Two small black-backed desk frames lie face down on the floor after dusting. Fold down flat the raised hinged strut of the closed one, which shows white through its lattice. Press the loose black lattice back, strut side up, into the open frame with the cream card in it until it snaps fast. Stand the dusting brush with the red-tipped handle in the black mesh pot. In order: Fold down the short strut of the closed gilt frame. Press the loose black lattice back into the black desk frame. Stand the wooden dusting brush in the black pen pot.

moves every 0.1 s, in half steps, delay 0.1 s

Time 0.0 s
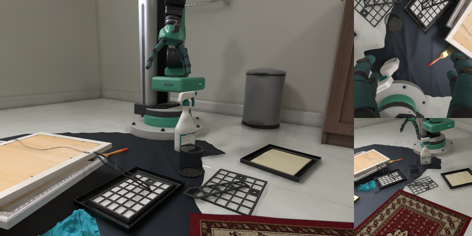C513 R492500459492598484404488476126t518426647i518574647m482574647r482426647e498397532

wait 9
R499502498t500501500i500499500m500499500r500501500
R495510485496504498500t500512500i500488500m500488500r500512500
R491524471490508495500
R484540453485514492500t500510499i500490499m500490499r500510499
R478552437478518490500t500506499i500490499m500490499r500510499
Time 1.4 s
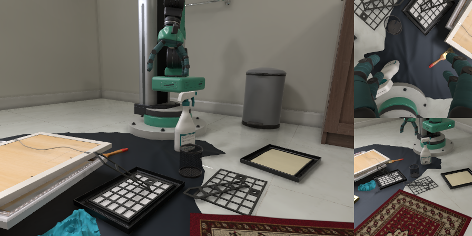C513 R491503455493598481403489480108t518438647i518562647m482562647r482438647e497400528

R474566420471524488500t500505500i500489500m500489500r500511500
R467576407468526488500t500505500i500488500m500488500r500512500
R464584399467524492500t500507500i500488497m500488497r500512497
R465584398465520496500t500508500i500488493m500488493r500512493
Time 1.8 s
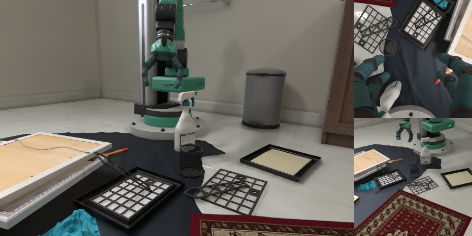C513 R485517437497593464400496498088t518445646i518549646m482549646r482451646e492409514

R467586397464514502500t500509500i500486486m500486486r500514486
R467584397466508503500t500509498i500488487m500488487r500512487
R467584397466506506500t500509494i500489492m500489492r500511492
R467586397466506506500t500509490i500490497m500490497r500510497
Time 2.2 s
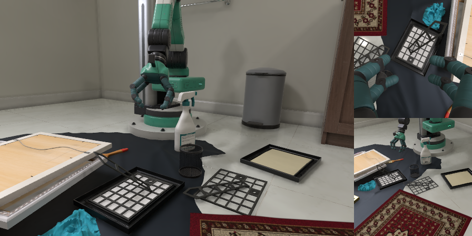C513 R478534416493583444400496508058t518457645i518531632m482531632r482469632e489426497

R467586397467512505500t500513487i500494499m500494499r500506499
R469582403466514500500t500511490i500494499m500494499r500505499
R475576421472514498500t500508495r500504500
R482570442477512498500t500505498r500503500
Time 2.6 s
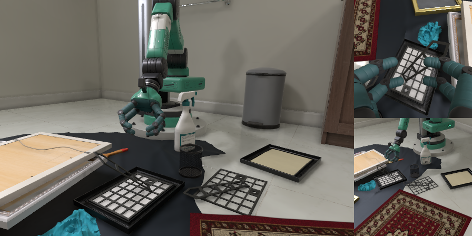C513 R472550396486568428401497516035t518471631i518523630m482523630r482477630e486449484

R491556465486508499500t500505500i500499500m500499500
R498542483t500504500
R500524494t500505499i500496499m500496499r500504498
Rt500502500i500500501m500500501r500500501
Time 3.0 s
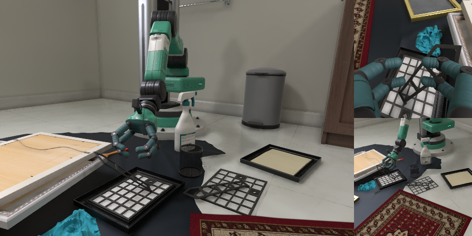C513 R470561389483563424402500521028t518477631i518521630m482521630r482479630e486460481

Rt500503499i500495499m500495499r500504499
Rt500500501i500502501m500502501r500498501
Ri500502500m500502500
R494506500
R485518497
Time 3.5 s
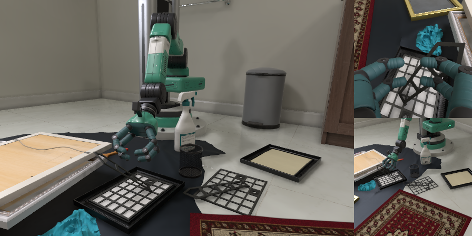C513 R470561389483563424402500521025t518479631i518520630m482520630r482480631e486461481

R475530495
R469538492
R465544490
R464546489
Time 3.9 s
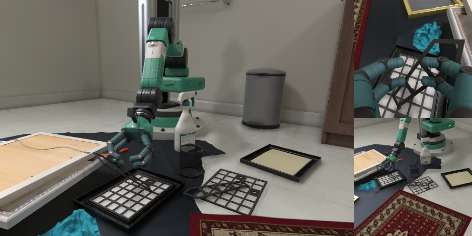C513 R465567388483563424402500521026t518479631i518521630m482521630r482479631e482468480

R470544489
R474544491
R481540493
R486536493
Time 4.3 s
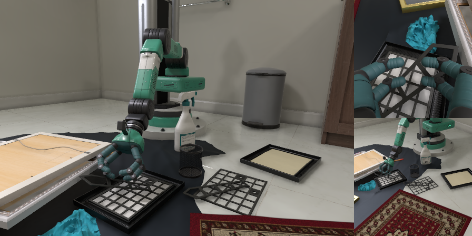C513 R459577386483563424402500521026t518479631i518521630m482521630r482479631e478478479

R490530495
R493524498
R496520501
R497516500
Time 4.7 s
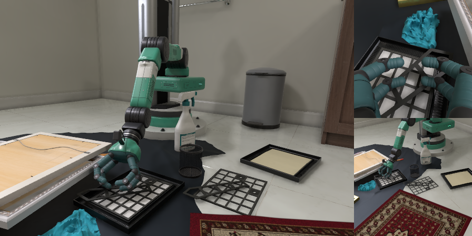C513 R457582385483563424402500521026t518479631i518521630m482521630r482479631e477484479

R500514500
hold
hold
R500502500
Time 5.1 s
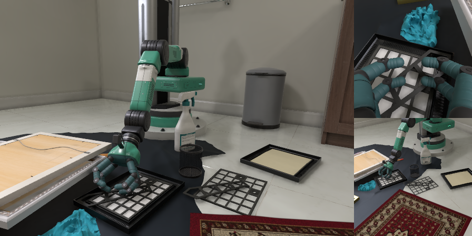C513 R457584385483563424402500521026t518479631i518521630m482521630r482479631e477486479

Rm500500501
R500498500
R503486503
R507468505t500494500i500506500m500507501r500494500
R525454505500496500500t500487503i500517509m500518509r500482509
R548450504502492499500t500483512i500521515m500521515r500479515
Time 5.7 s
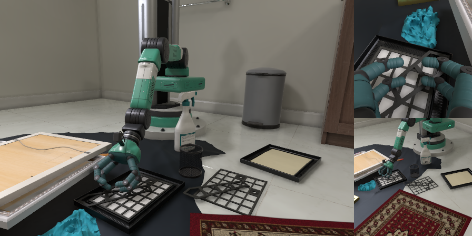C513 R458580386484563424402500521033t518475631i518524631m482524632r482476631e478480479

R581462499504488499500t500482514m500515511
R607478493504484499500t500488510i500511507m500510507r500489507
R623492490504480499500
R627494488504480499500m500503501r500497501
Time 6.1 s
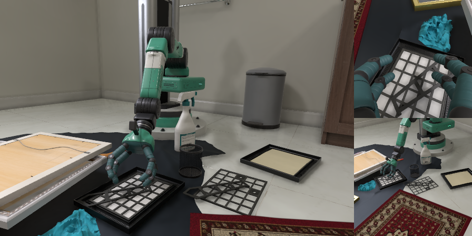C513 R475574385491564424401500512074t518455646i518546646m482545646r482454646e488473478

R628496493507480499500
R626494497507480499500t500498500
R628494501504478499500
R629494506504478499500
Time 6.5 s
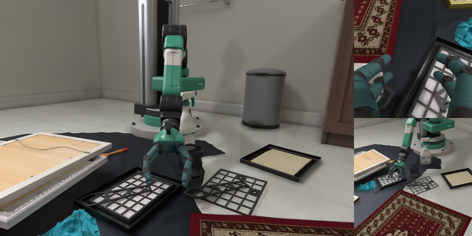C513 R501573385502568426400500498078t518454647i518548647m482547646r482453647e501471478

R628496511506480500500
R630494513506480500500
R622496516506480500500
R614500516506480500500
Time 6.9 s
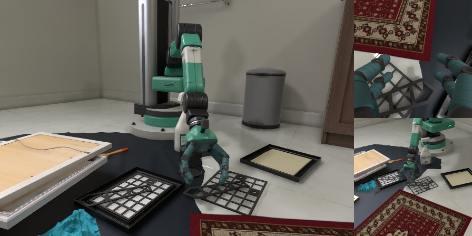C513 R528572387512570430401500483078t518453647i518548647m482547646r482453647e514469479

R593518513504484502500
R566536509503490500500
R536542506
R515534503500498500500
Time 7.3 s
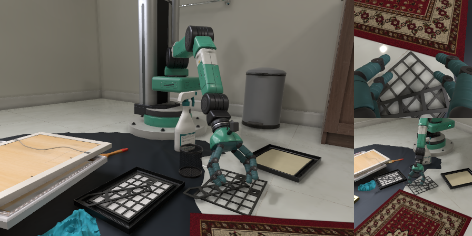C513 R545576390518572433403500474078t518453647i518548647m482547646r482453647e522475480

R504520502
R500508500
hold
hold
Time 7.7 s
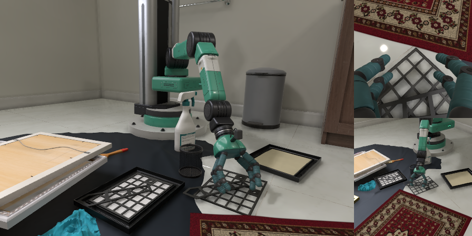C513 R546580390518572433404500474078t518453647i518548647m482547646r482453647e522477480

hold
R500502500
R501506502
R501510502
R501512502
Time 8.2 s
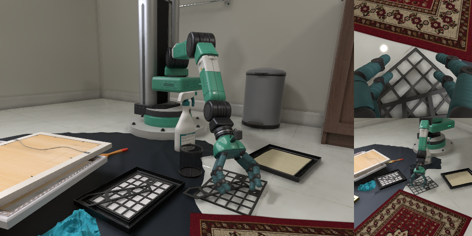C513 R546581390518572433404500474078t518453647i518548647m482547646r482453647e522478480

R501512502
R501510502
R500510500
R500510500
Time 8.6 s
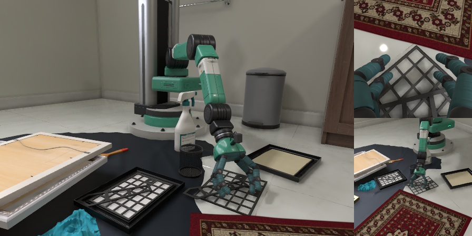C513 R546583390518572433404500474078t518453647i518548647m482547646r482453647e523480479

R498512501
R498512501
R500512500
R500512500
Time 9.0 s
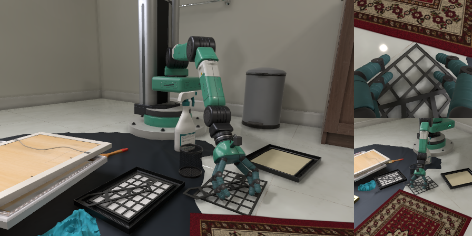C513 R546585390518572433404500474078t518453647i518548647m482547646r482453647e523482479

R500512500
R500500500
R501498502
Rm500501501
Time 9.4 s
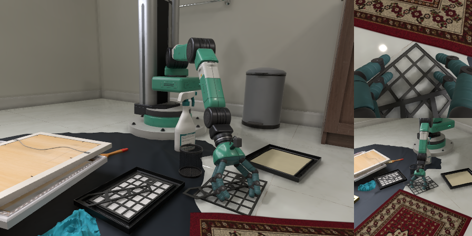C513 R546586390518572433404499474078t518453647i518548647m482547646r482452647e523482479

hold
R500500500
hold
R500502500499498498500
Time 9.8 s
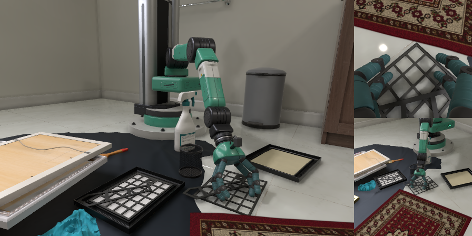C513 R546586390518572433404500474078t518453647i518548647m482547647r482452647e523482479

R503502503
R504504507500494500500
R509504511500490500500
R511502516500486500500
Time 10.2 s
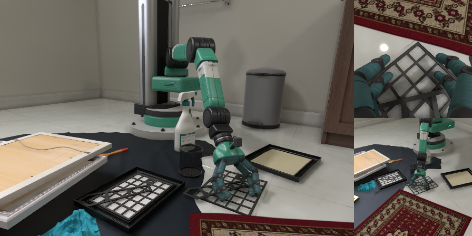C513 R547586391521572433405500470078t518453647i518548647m482548647r482453647e522482479

R517502523502482499500m500499500
R518504527502478499500
R518504527500476500500
R518504530500476500500
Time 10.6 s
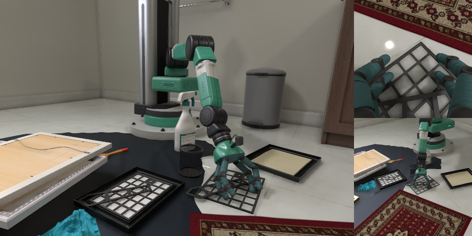C513 R550586396530572437410500457078t518453647i518548647m482549647r482454647e521480479

R518504530500476500500m500498500
R516504528500478500500r500498500
R514504522500482500500r500497500
R509504516500488500500
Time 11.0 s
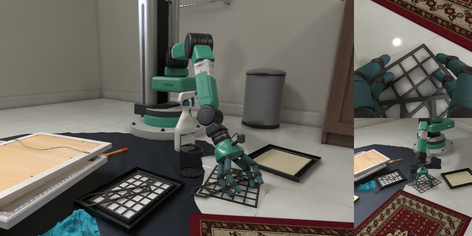C513 R554586402539571442417500444078t518453647i518548647m482548647r482454647e520478479

Rm500498500
hold
Rr500497500
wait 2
R501504502501498502500
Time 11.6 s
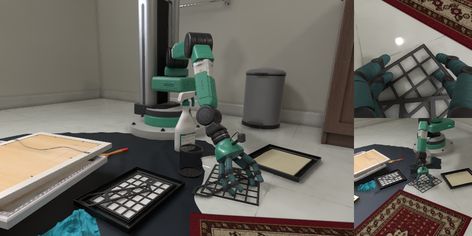C513 R554586403541571443419500442078t518453647i518548647m482548647r482453647e520478479

R501506502501494502500
R504506502500490500500m500497500
R506504500500484500500
R507504502500482500500
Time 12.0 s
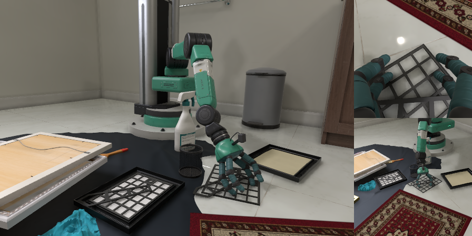C513 R555586403544572446423500437078t518453647i518548647m482547646r482453647e519479479

R508504503500482500500m500498500
R507506502500486500500
R504504502500490500500m500499500
R501498502r500497500
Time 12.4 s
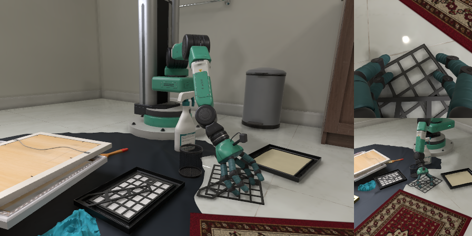C513 R557586403549572451429500429078t518453647i518548647m482546646r482453647e517480478

R501490502t500502500i500498500m500496500r500500499
R502476499t500509494i500488489m500487487r500511489
R500462497502504499500t500511488i500488488m500488485r500512489
R497460503508516493500t500511486i500490486m500494489r500510489
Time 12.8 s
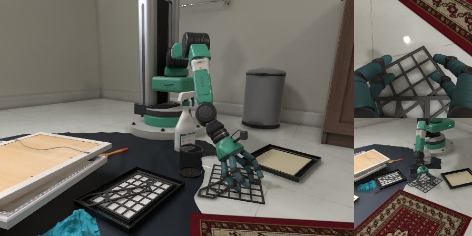C513 R557582404549572451429501430058t518462641i518536638m482534636r482463638e517476479

R497464508514530488500t500504494i500496493m500498494r500505493
R496478511521544485500t500500499i500498496r500503495
R496490514525556484500
R496498517526562488500t500501498
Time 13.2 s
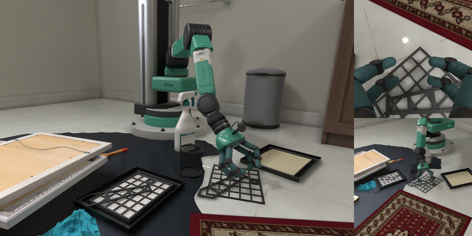C513 R556577405542574447413516453051t518465635i518532631m482532630r482468631e520468480

R493500522527560495500t500503498i500498499m500498499r500502499
R491500526530556511500t500504500i500494498m500494498r500506498
R488500529534550524500t500501499i500501500m500501500r500499500
R490498532538548528500t500500498i500502501r500498501
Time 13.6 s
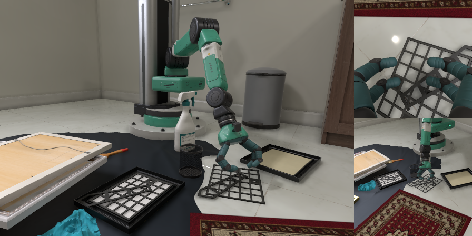C513 R553577410518586452402517494044t518469633i518529629m482529629r482471629e528463484

R489500530538550526500
R491500526537556516500m500501501
R491500521534562503500t500500499
R492500515532562491500
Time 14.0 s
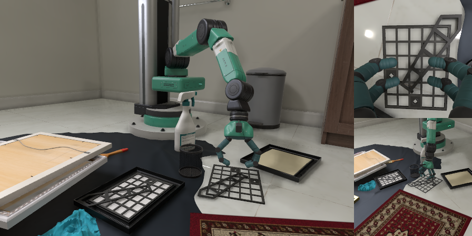C513 R550578417494596473406503534047t518468631i518532631m482532631r482468631e534466485

R492502512534560487500
R493508511530552485500
R495516510527542485500
R494526508518528490500
